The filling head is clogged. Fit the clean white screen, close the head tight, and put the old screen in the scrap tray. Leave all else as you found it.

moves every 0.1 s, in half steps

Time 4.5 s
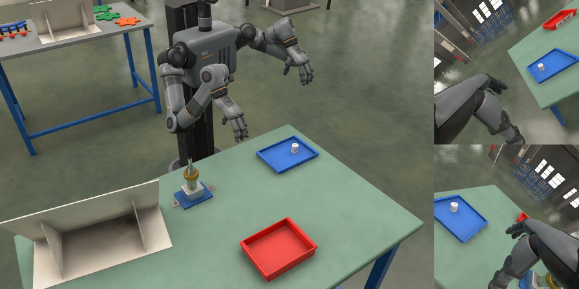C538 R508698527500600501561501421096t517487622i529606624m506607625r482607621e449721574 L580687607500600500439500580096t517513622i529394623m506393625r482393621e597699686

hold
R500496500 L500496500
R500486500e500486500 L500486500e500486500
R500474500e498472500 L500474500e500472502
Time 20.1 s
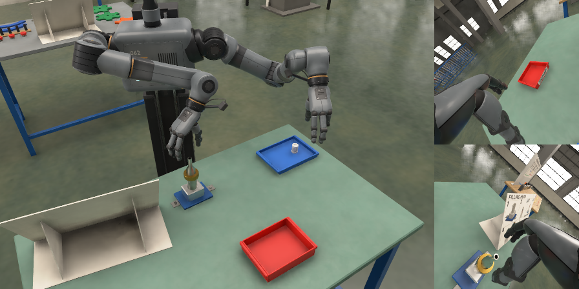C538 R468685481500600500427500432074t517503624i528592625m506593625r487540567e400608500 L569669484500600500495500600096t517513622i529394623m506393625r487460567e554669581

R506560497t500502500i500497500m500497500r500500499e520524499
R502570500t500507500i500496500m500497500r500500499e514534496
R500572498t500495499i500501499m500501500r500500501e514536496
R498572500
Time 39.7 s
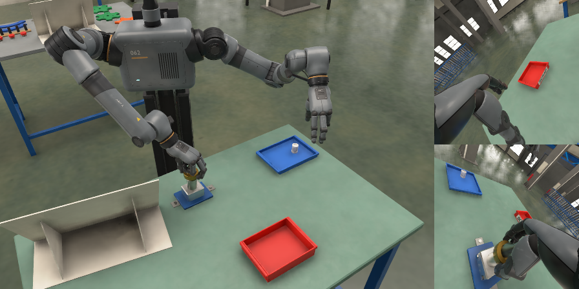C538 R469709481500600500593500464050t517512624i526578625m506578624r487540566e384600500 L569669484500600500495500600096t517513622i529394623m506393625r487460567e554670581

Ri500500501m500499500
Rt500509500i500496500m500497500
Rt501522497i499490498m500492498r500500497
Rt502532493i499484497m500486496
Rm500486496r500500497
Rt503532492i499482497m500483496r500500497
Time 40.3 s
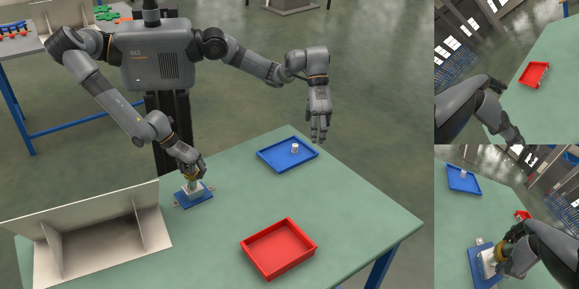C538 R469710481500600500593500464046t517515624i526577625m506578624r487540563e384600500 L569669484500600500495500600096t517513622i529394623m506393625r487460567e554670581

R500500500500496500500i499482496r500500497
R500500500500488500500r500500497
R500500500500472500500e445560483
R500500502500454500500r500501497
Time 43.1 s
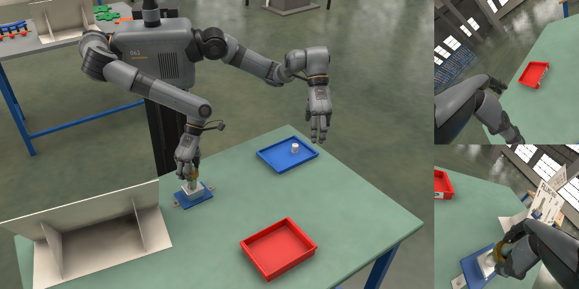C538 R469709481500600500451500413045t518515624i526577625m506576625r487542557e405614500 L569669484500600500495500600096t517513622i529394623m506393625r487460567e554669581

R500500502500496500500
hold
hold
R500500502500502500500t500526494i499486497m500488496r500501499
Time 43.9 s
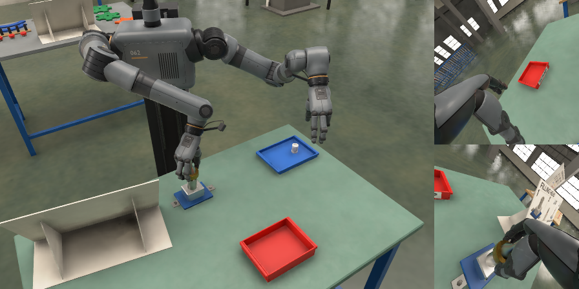C538 R469709481499600500448500415049t517513624i526579625m506578625r487542557e407614500 L569669484500600500495500600096t517513622i529394623m506393625r487460567e554669581

R500500500500552498500t501498500i500502500m500501500
R502500498500574500500t501495500i500504500m500504500r500500501
R500500498500594500500t500492500i501510500m500510500r500499505
R500500500500602500500t499494500i501507500m500508500r500499505
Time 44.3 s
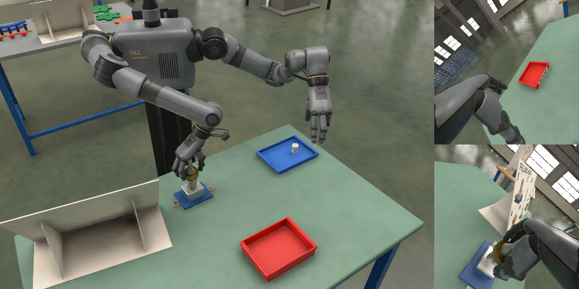C538 R469709481500600500411500454059t518508624i527584625m506583625r487541559e413623502 L569669484500600500495500600096t517513622i529394623m506393625r487460567e554669581

R500500500500604500500t499498500i500503500m500504500r500499506
R498500500500604498500r500499505
R498502500500604498500
R498502498500604500500r500500502
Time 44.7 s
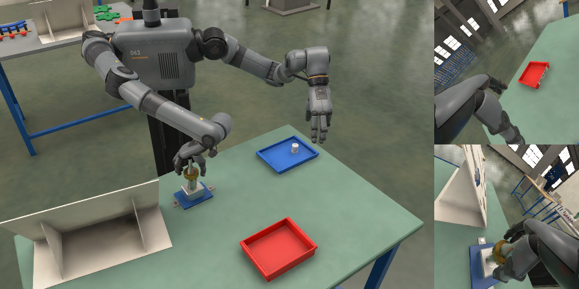C538 R469709481500600500405500532065t517506624i527587625m506587625r487540566e418634505 L569669484500600500495500600096t517513622i529394623m506393625r487460567e554669581

R498502498500604500500
R498500500500604500500e474518489
R500500500498604498500
R498500498498604498500
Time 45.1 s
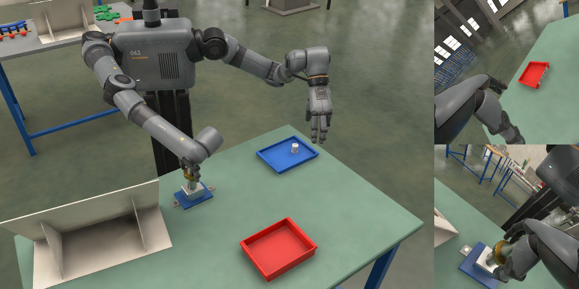C538 R469709481500600500456500590065t517506624i527587625m506587625r487540566e413640503 L569669484500600500495500600096t517513622i529394623m506393625r487460567e554669581

R498500498500604498500
R498500498500604498500
R498500500500604498500
R498500502500604498500
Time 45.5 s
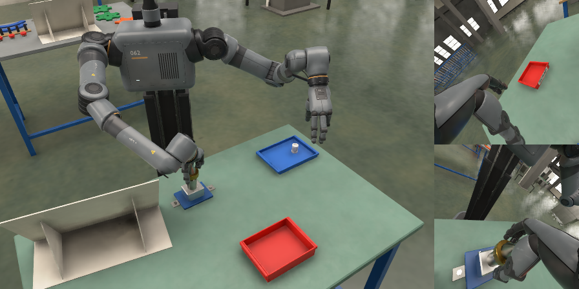C538 R469709481499600500533501594065t517506624i527587625m506587625r487540566e391643497 L569669484500600500495500600096t517513622i529394623m506393625r487460567e554669581

R498498502500604498500
R500498502499604496500
R500498502498602496500e412468503
R498500502498590498500
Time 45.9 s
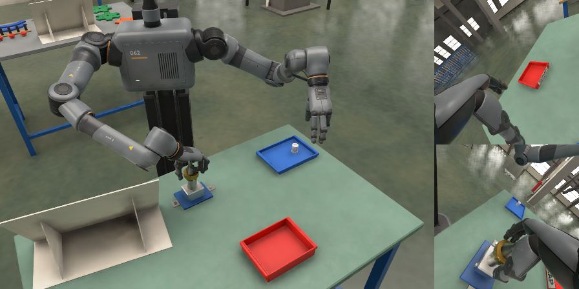C538 R469709480499600500590501543065t517506624i527587625m506587625r487540566e370640496 L569669484500600500495500600096t517513622i529394623m506393625r487460567e554669581

R500498502499570496500
R502498504499538496500
R500498502500512498500
hold
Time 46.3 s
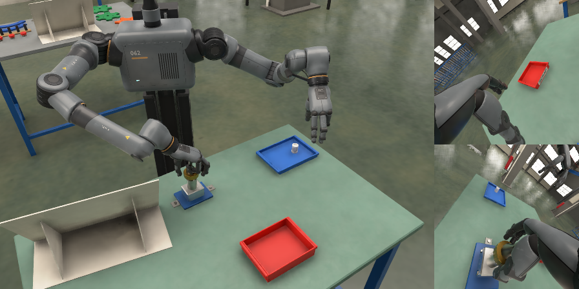C538 R469709481500600500599500511065t517506624i527587625m506587625r487540566e365634497 L569669484500600500495500600096t517513622i529394623m506393625r487460567e554669581

hold
hold
R500500502
Rt500504500i500497500m500495500
hold
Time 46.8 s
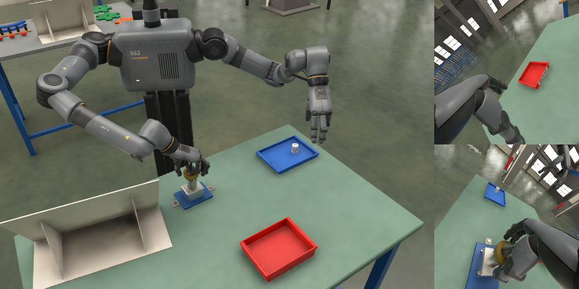C538 R469709481500600500599500511065t517506624i527587625m506587625r487540566e365634497 L569669484500600500495500600096t517513622i529394623m506393625r487460567e554669581

Ri500497500m500495500
Rt500504500i500496500m500495500
Rm500495500
Rt500504500i500496500m500494500
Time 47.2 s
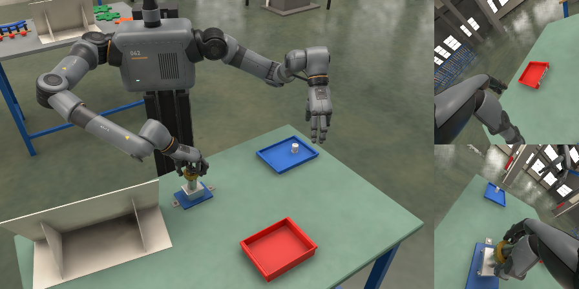C538 R469709481500600500599500511053t517512624i527582625m506579625r487540566e365634497 L569669484500600500495500600096t517513622i529394623m506393625r487460567e554670581

Rt500503500i500495500m500494500
Rt500499500m500500499
R498500500500498500500i500495500
R498500500500494500500t500501499i500499499m500498499
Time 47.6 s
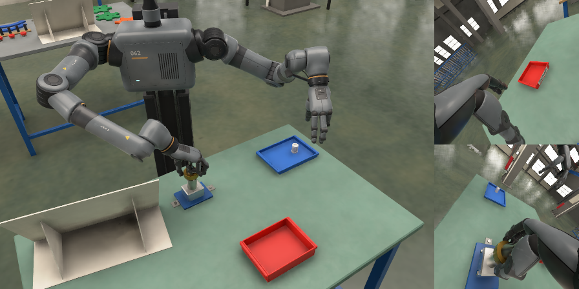C538 R469709481500600500599500512051t517512624i526578625m506579625r487540566e365634497 L569669484500600500495500600096t517513622i529394623m506393625r487460567e554670581

R498500500500484500500t500513499i500493499m500491499r500500499
R498500500500468500500t501525496i499488498m500486497r500500497
R498500500500444502500t502532493i499483497m500483495
R500500500498416502500t502530493r500500497
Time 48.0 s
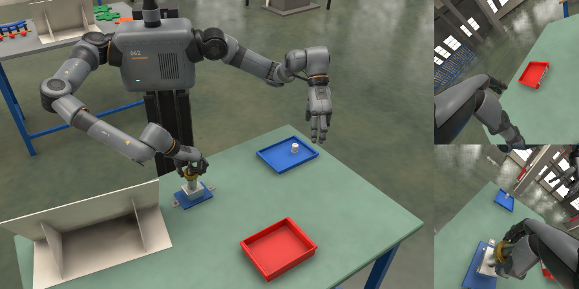C538 R469709481500600500593500536046t517515624i526577625m506577625r487540564e368639497 L569669484500600500495500600096t517513622i529394623m506393625r487460567e554670581

R500500500500398500500t502531493i499482497m500481495r500500497
R500500500500394500500m500482495r500500497
R500500498500392502500t503531492r500500497
R500500498498392502500
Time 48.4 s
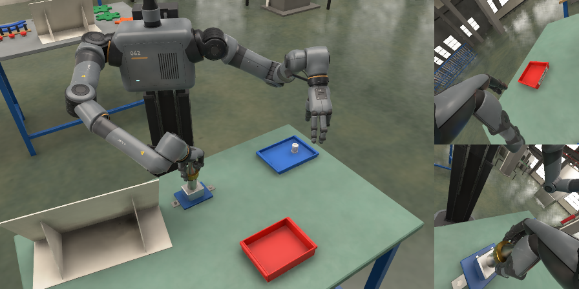C538 R469709481501600501540499592045t517515624i526576625m506576625r487540560e388643496 L569669484500600500495500600096t517513622i529394623m506393625r487460567e554669581

R502500498498392500500r500501497
R502498500498392502500
R502498500498394502500
R502498500498394502500r500501499
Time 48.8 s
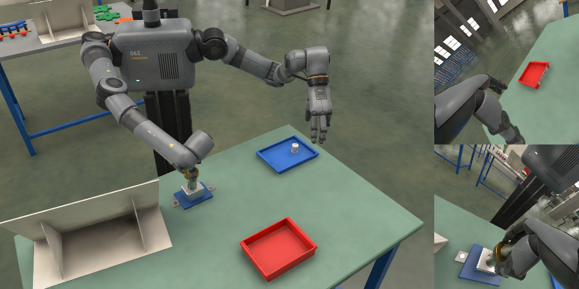C538 R469709481501600501462499592045t518515624i526576625m506576625r487541558e411641502 L569669484500600500495500600096t517513622i529394623m506393625r487460567e554669581

R502498500496392501500
R502498500496392501500
R502498500498390502500
R502498502498390502500
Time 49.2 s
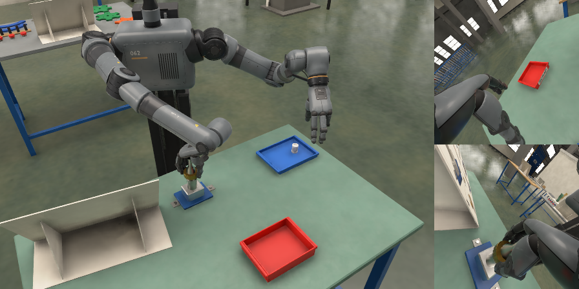C538 R469709481500600501407500536045t518515624i526576625m506576625r487542557e419633505 L569669484500600500495500600096t517513622i529394623m506393625r487460567e554669581

R502498502498392500500e482452488
R502498502500392500500
R502498502500392500500
R500496502498392500500t500531492r500501499
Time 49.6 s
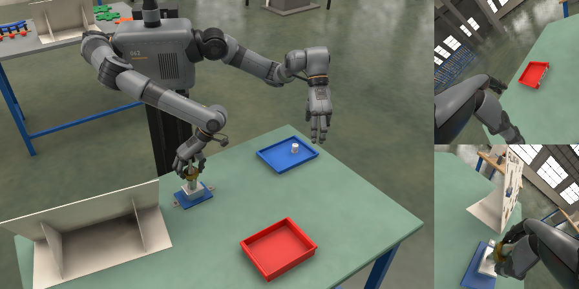C538 R469709481499600501410500457045t518515624i526576625m506576625r487542557e414622503 L569669484500600500495500600096t517513622i529394623m506393625r487460567e554669581

R500492502500400498500
R500486502500414498500
R501486504500440500500
R498492502500474500500
